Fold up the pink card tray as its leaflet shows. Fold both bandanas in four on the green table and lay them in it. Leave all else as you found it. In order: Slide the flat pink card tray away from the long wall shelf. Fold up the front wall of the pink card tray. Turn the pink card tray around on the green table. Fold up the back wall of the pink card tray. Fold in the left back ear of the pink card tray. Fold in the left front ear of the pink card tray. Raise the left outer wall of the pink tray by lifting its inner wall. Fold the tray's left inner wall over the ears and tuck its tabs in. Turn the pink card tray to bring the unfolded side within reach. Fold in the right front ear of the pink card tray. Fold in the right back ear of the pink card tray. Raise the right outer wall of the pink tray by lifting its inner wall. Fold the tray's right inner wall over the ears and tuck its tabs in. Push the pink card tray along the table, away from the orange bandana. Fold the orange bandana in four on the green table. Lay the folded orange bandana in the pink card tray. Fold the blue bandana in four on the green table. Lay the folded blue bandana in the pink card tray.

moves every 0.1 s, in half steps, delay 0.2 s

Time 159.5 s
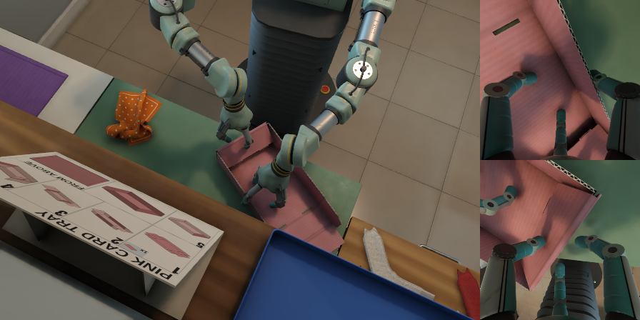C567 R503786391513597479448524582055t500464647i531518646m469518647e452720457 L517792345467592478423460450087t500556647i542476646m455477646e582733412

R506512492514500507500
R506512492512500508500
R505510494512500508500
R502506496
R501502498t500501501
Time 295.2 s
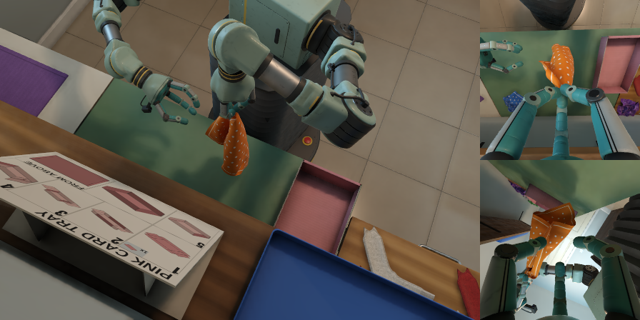C567 R466759398582528449553500585049t500467647i528516647m472516646e400748496 L496712375500600501600500505000t500509645i500496645m490499644e555683352

hold
hold
hold
hold
hold
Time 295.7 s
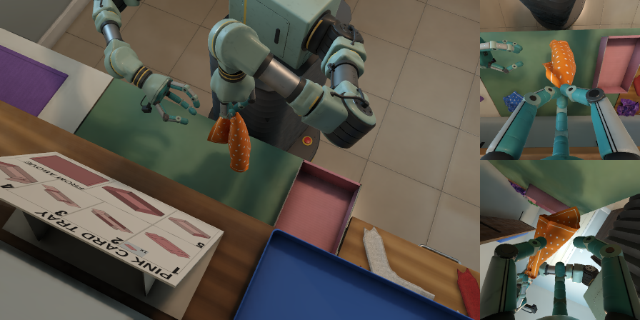C567 R466759398582528449553500585049t500467647i528516647m472516646e400748496 L496712375500600501600500505000t500509645i500496645m490499644e555683352

hold
hold
hold
hold
hold
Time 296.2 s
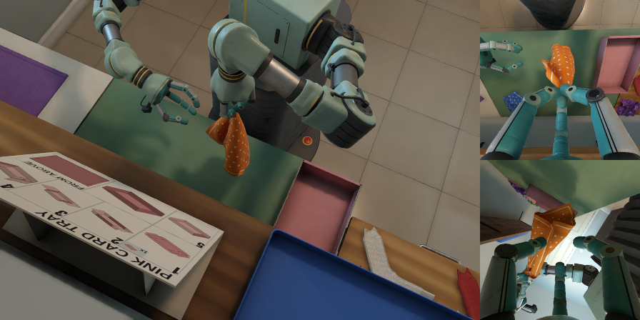C567 R466759398582528449553500585049t500467647i528516647m472516646e400748496 L496712375500600501600500505000t500509645i500496645m490499644e555683352

hold
hold
hold
hold
hold
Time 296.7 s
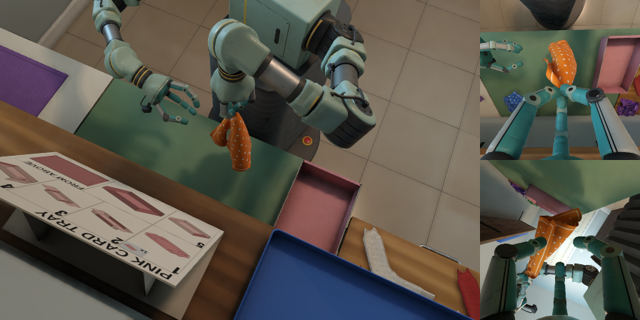C567 R466759398582528449553500585049t500467647i528516647m472516646e400748496 L496712375500600501600500505000t500509645i500496645m490499644e555683352

hold
hold
hold
hold
hold
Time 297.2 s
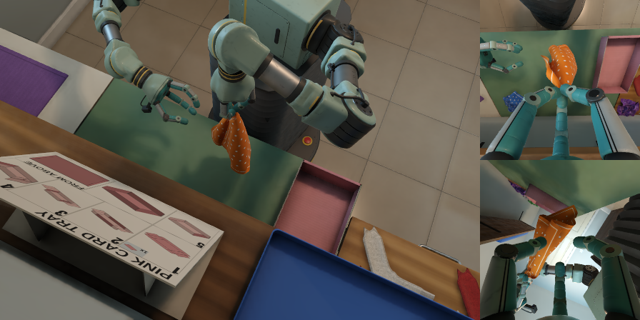C567 R466759398582528449553500585049t500467647i528516647m472516646e400748496 L496712375500600501600500505000t500509645i500496645m490499644e555683352

hold
hold
hold
hold
hold
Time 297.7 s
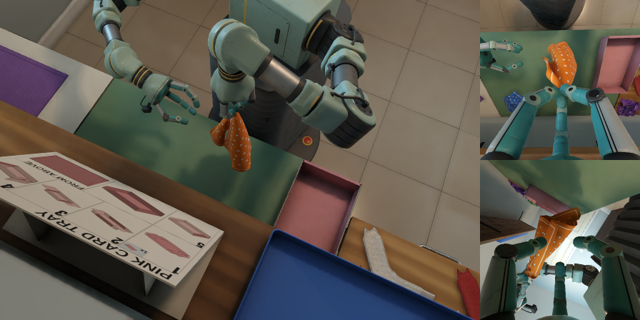C567 R466759398582528449553500585049t500467647i528516647m472516646e400748496 L496712375500600501600500505000t500509645i500496645m490499644e555683352

hold
hold
hold
hold
hold
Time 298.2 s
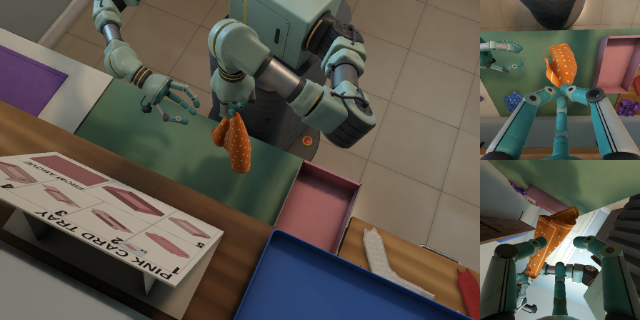C567 R466759398582528449553500585049t500467647i528516647m472516646e400748496 L496712375500600501600500505000t500509645i499496645m490499644e555683352

hold
hold
hold
hold
hold
